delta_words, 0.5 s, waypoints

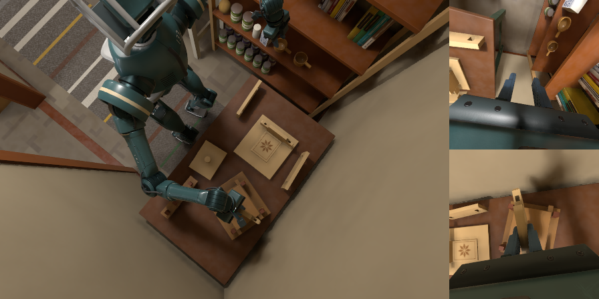R 66 946 -121, 43 87 -27, -53 0 -84, 15. L 238 936 596, 34 94 -7, 59 -16 80, 34. Base. Camera 1152, 0 99 13, 100 0 0

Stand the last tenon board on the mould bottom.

R right 79 down 31 away 178 cw 5 close 14 L right 0
